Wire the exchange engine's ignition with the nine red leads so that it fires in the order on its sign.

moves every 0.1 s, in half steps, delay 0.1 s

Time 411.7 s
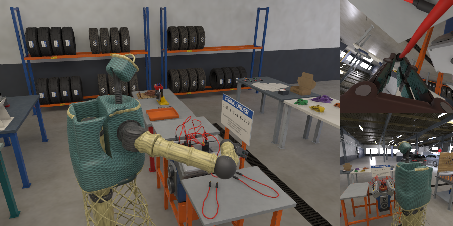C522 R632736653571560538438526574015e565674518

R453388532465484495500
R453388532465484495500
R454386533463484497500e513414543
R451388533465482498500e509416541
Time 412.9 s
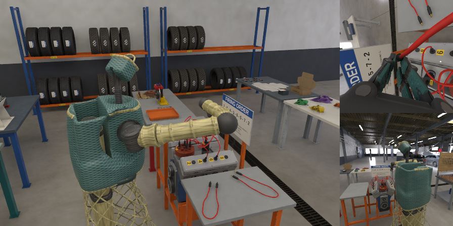C522 R592690680562577516422561511015e570632551

R396492571467478504500e493462613
R397492569467480504500
R397494569469478505500
R396492571472478505500
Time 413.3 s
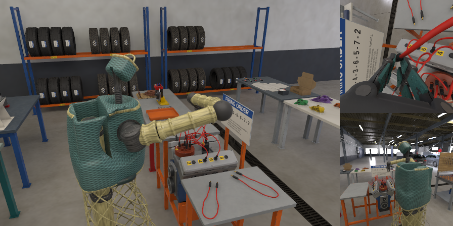C522 R567688697558581506421558481015e567621581

R396492571472478508500e473478613
R397492569472476508500e470486610
R397494569472476508500e464488610
R396492568473476509500e459490610
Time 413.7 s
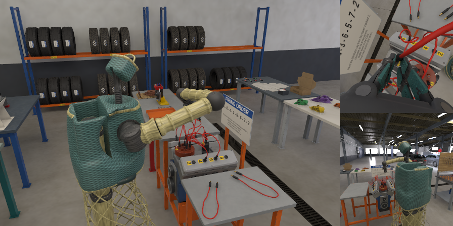C522 R548686710554584500423549459015e562618599

R399492568473476509500
R403494566473476509500e440470602
R401498565473476509500e428460604
R397502566474476511500e429480602
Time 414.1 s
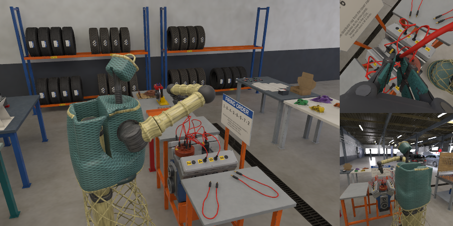C522 R526685725548587491430533437015e552614622

R401514565474476511500
R409528561476476512500
R430544548480480511500
R451556533483484508500
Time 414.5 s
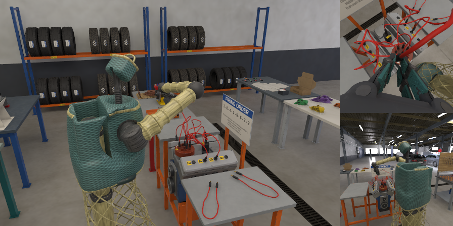C522 R505691740543589482442512420015e535616647

R481568512489488505500
R507576496493492504500
R527582485497494503500
R536584479497496503500e530550488
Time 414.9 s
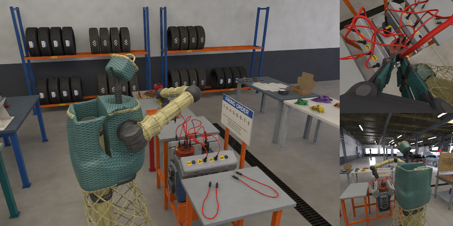C522 R504707740541589479447505415015e536625651

R536584479
R534582481499498501500
R534582481499496501500
R536584479497498503500
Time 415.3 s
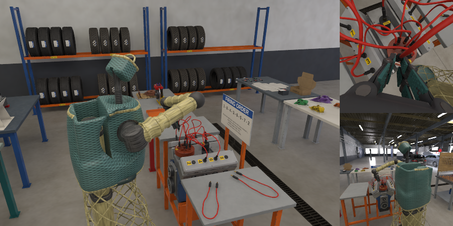C522 R511723736541589478449503414015e540633649

R533574482497498503500
R527560485
R517540489500498500500
R507524493
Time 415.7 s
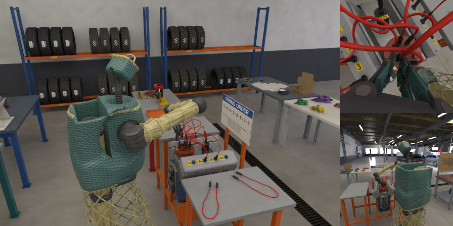C522 R518739732540589478450501413015e544642647

R503510497
R503504500
hold
hold
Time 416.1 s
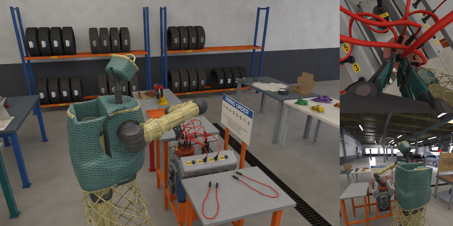C522 R519741732540589478450501413015e545643647

hold
hold
hold
hold
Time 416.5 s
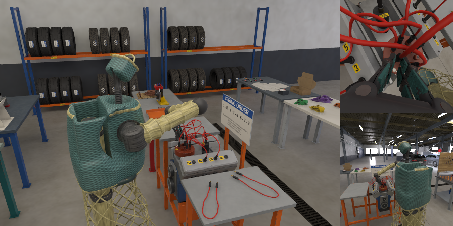C522 R519741732540589478450501413015e545643647

R500512500499500499500
R500524503
R500530503
R500528503
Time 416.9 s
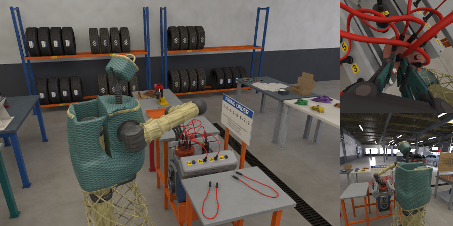C522 R519745733540589477450501413015e544645648

R500520500
R501510499
R503504497
R504504499
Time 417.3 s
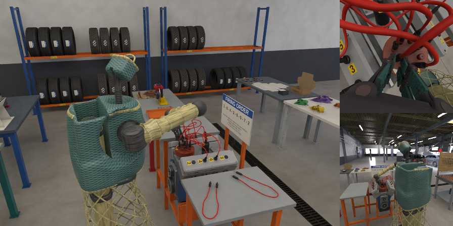C522 R520748732540589477450501413015e544647648

R503506500
R501508499
R500510500
R500512500499500501500
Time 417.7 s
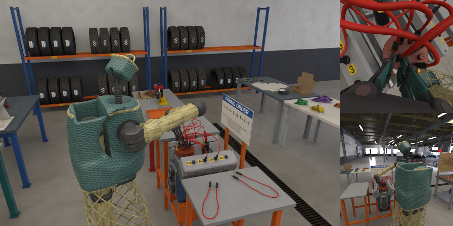C522 R519749732540589477450501413015e544648649

R500510500
hold
hold
hold
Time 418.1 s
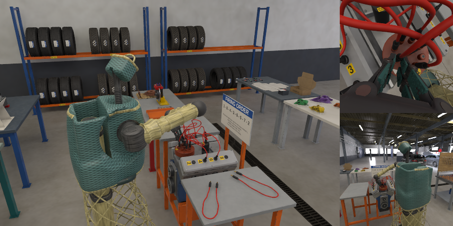C522 R519750732541588477450500413015e544648649

R500518500e503520500
R500528500
R500532500
R501534499
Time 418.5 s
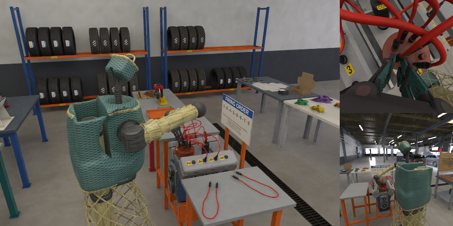C522 R519751732541588476450500413015e544650649

R503538500497500506500
R504540501496500510500
R504536499501500510500
R501534496510500510500
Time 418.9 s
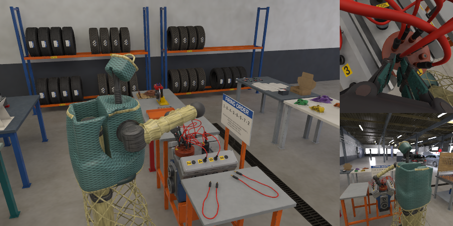C522 R520753733542587474450498414015e542651652

R500534494511500506500
R500534494508498500500
R497534497501498501500
R499534499496500507500
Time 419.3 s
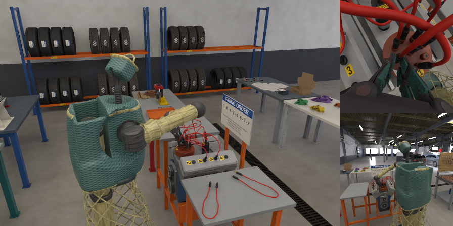C522 R519753732544587478450503413015e543650650

R501534501494500511500
R503532500496500515500
R501532499503500514500
R501532496511500511500
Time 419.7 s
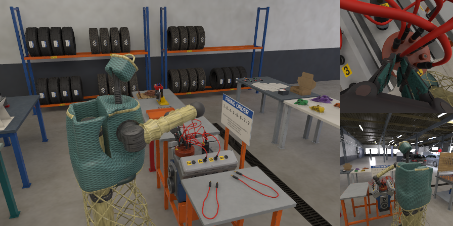C522 R520753733542587474450498414015e542651652

R500532494511500506500
R499534496508500503500
R497534497501500501500
R497532500496500504500
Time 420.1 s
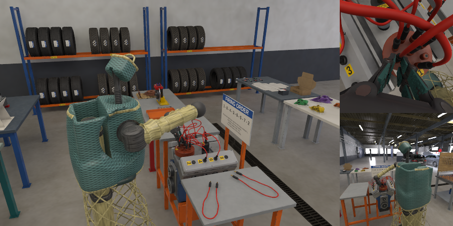C522 R520753732544587478450503413015e543650650

R499520499497500508500
R500506497503500511500
R500498497
R500492497501500507500
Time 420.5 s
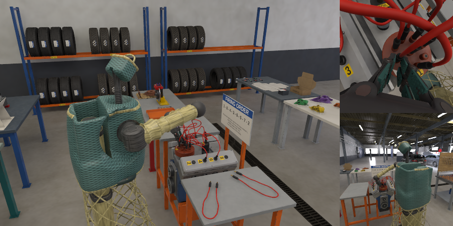C522 R520753733541588477450501413015e543650650

R499490499
hold
hold
R499492499499500499513
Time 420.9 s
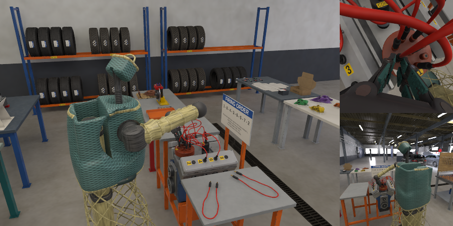C522 R520753732540589477450500413015e544650649

hold
hold
hold
hold
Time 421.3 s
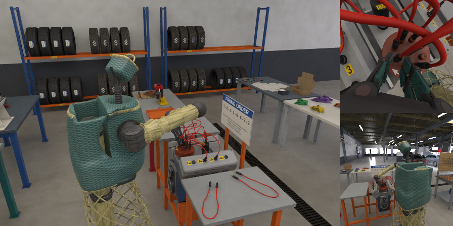C522 R520751732540589477450500413028e544649649

hold
hold
hold
R494490503
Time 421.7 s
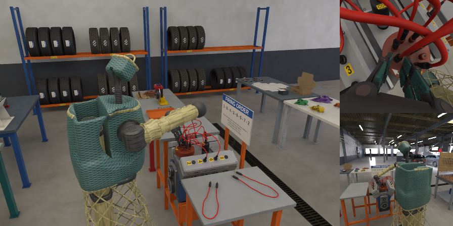C522 R520752732540588477450500413028e544650649

R490476507
R480456511
R470438515
R461418521
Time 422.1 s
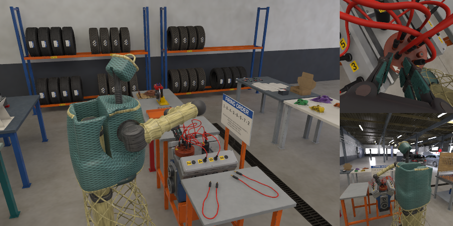C522 R516743735540588477450500413028e542645651

R457404525
R456398526
R454398525e476454512
R461400521
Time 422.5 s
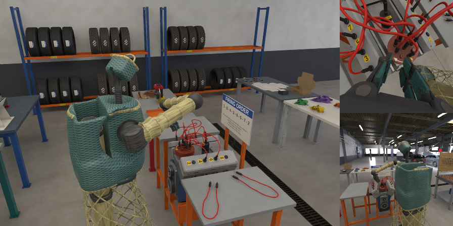C522 R507724740540589477450500413028e538636653

R471400514501500501500
R493402498
R514406483503502503500
R539414465506502506500
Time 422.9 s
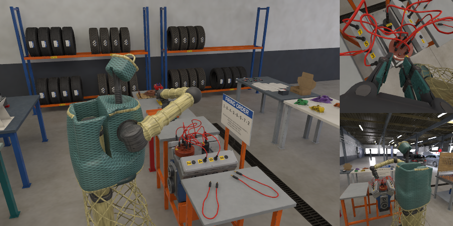C522 R503702741540589478450501413028e535625652

R559424454507502507500e539444423
R572440445508502511500e542438406
R577456436510502513500
R585476432515502516500
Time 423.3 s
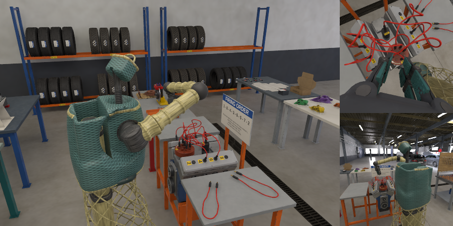C522 R518686729532593484449503414028e546612630

R592494428518504519500
R596504424518504521500
R592506425518504521500
R590508426521504522500
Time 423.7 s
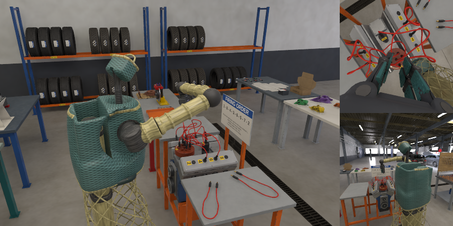C522 R538686713518598497446508416028e562618601

R590506426521504522500e549556361
R596508424518504521500e540562361
R596508424518502521500
R593508426519502523500
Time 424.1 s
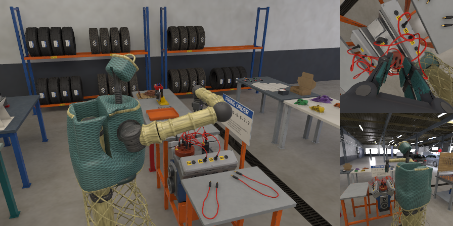C522 R555687698504599510443511419028e569627578

R589508428517504523500
R590508426517504523500
R592506428517504523500
R593508426517502523500e496560412
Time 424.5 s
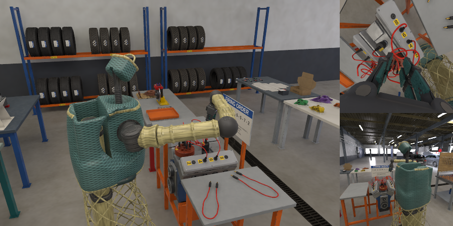C522 R577689680486596526438512422028e571641547

R589508428518502521500
R586516431517504523500
R582526435517504523500
R576546440518502524500
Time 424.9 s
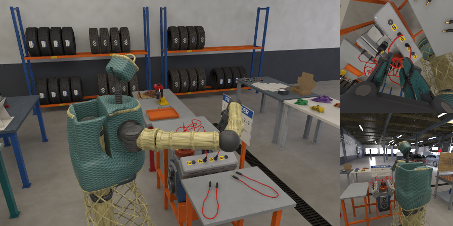C522 R596692665471588538435511425028e570653532

R566566447518502524500
R556584457515502524500
R549596461515502524500
R546602464515502524500
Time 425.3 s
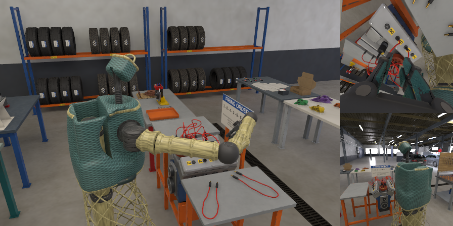C522 R608707655458577548433508427028e568663528

R544604463515502524500
R543602464515502524500
R544600465515502524500e494582523
R542598468514502523500e492586530
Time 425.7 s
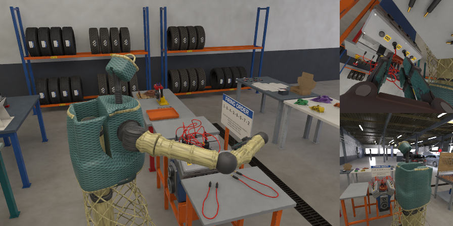C522 R620732646444560558430504428028e567684530

R534596472514502520500e494578537
R524588479510502516500
R516580488507500513500
R507562496504500507500
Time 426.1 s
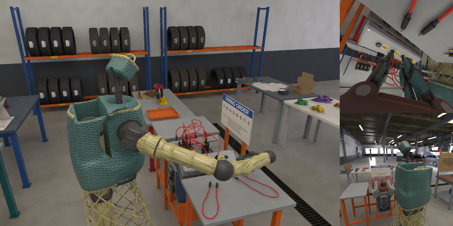C522 R626749641438548562429501429028e566695536

R503546500
R499528501500500500500
R497516500
R499508501500500500500
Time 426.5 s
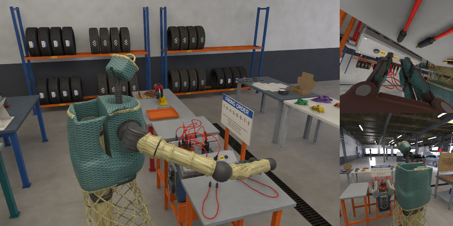C522 R626758640437545563430500429028e565701541

hold
R499502501
hold
hold
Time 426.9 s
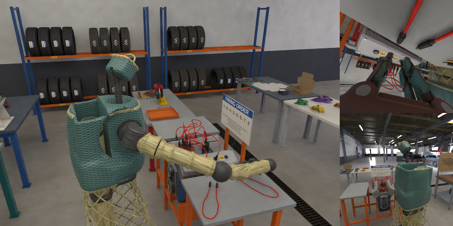C522 R626759640437545563429500429028e565702542

hold
R500508503
R501520504500502500500
R501536507499504499500
R501546507499506499500
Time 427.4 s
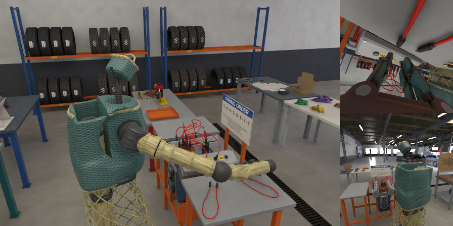C522 R627762641437545564429500430028e565703543

R501542507
R501534504
R500522503
R499512501
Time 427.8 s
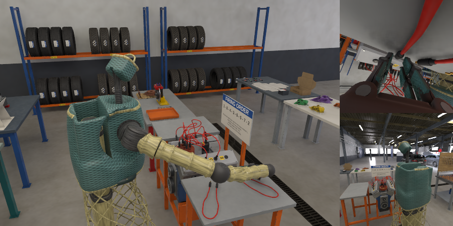C522 R627771641439545565427500431028e564707546

R499504501
hold
R500500500
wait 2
R500500500500502500472
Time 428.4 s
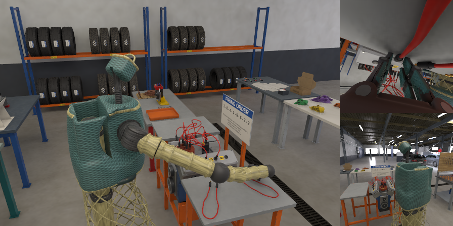C522 R627772642439546565427500431028e564708547

hold
hold
hold
hold
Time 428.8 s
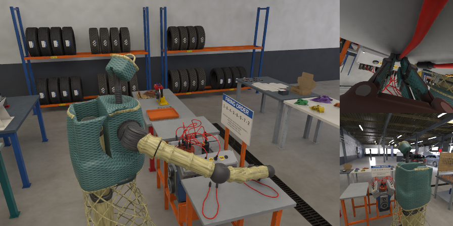C522 R627772641439545565427500432015e564708547

hold
hold
R499500501
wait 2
R499492501
R499484501497500500500
R499468504493502498500
R497452508487504498500
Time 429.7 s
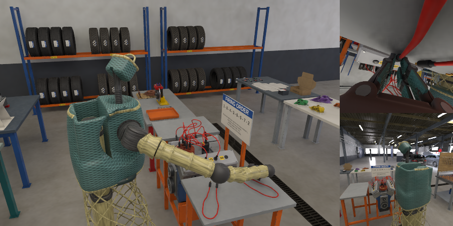C522 R627770642440546565427499432015e565706545

R494438514479506498500
R491432522472508497500
R491434531465512495500
R490436538459516495500
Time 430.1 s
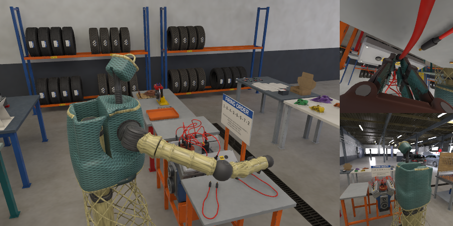C522 R626757645444558559423489437015e567694539

R487442544456518492500
R485448548456518492500
R484456555458520491500
R482464562458522488500
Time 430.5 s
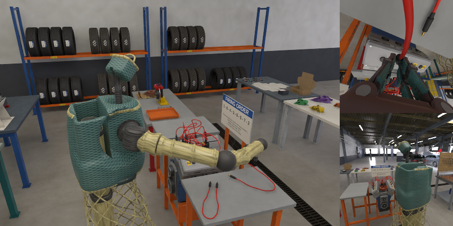C522 R624747654453575547416477452015e570682541

R481470569456524487500
R478474572458526485500
R479480568459526484500
R479486562463524485500
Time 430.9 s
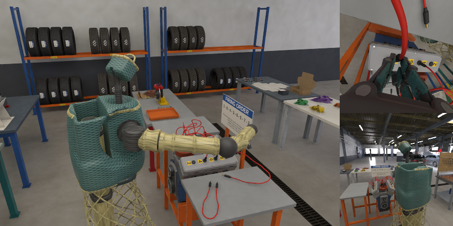C522 R619740670469592525406474479015e574664558

R484498555469520488500
R487514546475516488500
R491530537480512491500
R491542528487510493500
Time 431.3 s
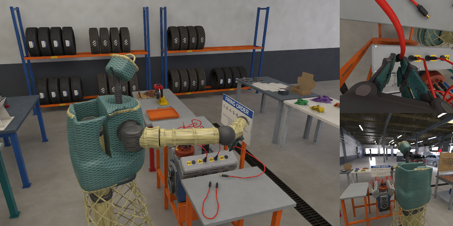C522 R616740680478597510402478496015e574659571

R494544520492508494500
R494538514493506496500
R496524510
R497512506
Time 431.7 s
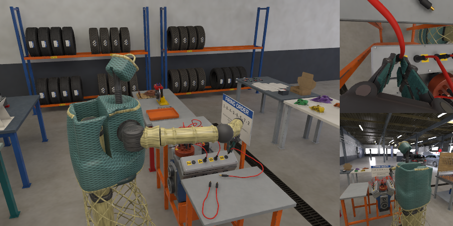C522 R615750685482598503402482504015e573662581

R499506501499500499500
hold
hold
hold
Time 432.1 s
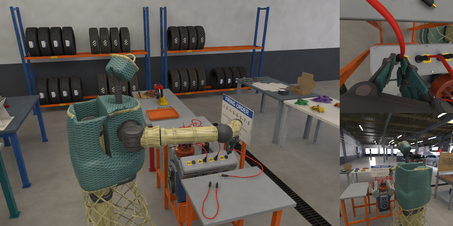C522 R615751685483599502402483504015e573662581

hold
hold
R498510510
R497520517
R494526520
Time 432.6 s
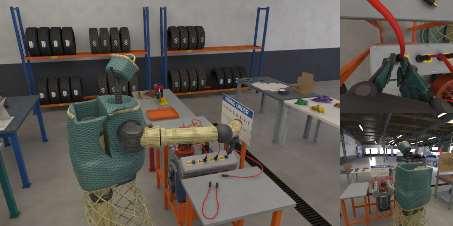C522 R615753687483598502402483504015e573663583

R495524518
R497516508
R499508501
R499506499
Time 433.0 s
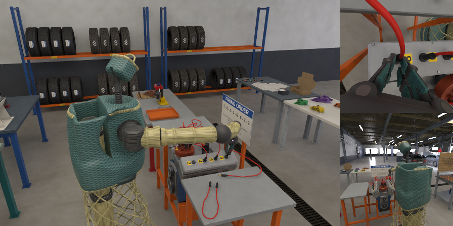C522 R614757689483599502402483504015e573666586

R499506499
R499504501
R497506503
R497510506
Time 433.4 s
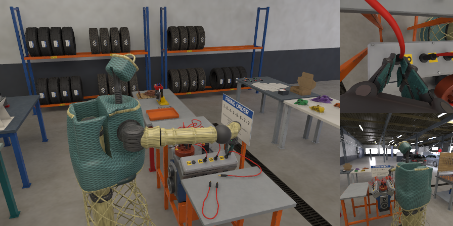C522 R614757689483599502402483504015e573666586

R498512507
R497512508
hold
hold
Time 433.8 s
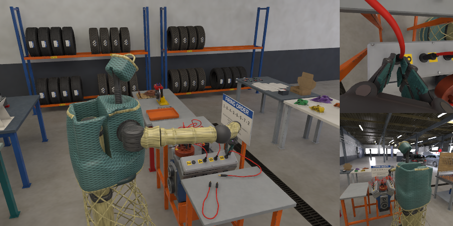C522 R614758690483599501402483504015e573666587

hold
R500506503501502499500
R499508504
R497518511
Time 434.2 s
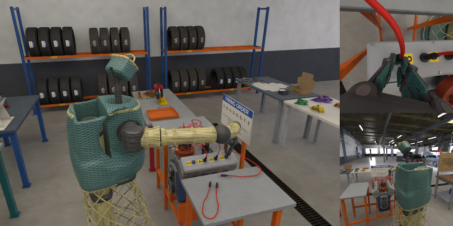C522 R614758690483599502402483505015e573667587

R497528517
R494536520
R495534518
R497538520506498503500
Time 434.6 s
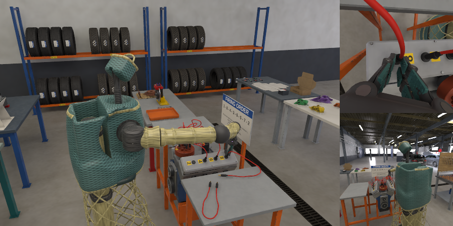C522 R614760691483599500402483505015e572668590

R497542523508496506500
R506506506500500500500 B500500500
hold
hold
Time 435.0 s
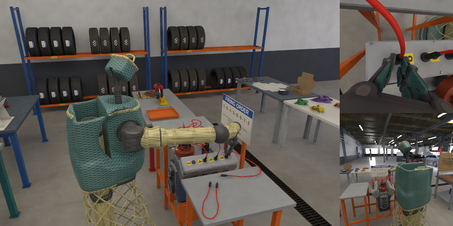C522 R614760691481598499402481505015e571668592

hold
hold
hold
R503504506
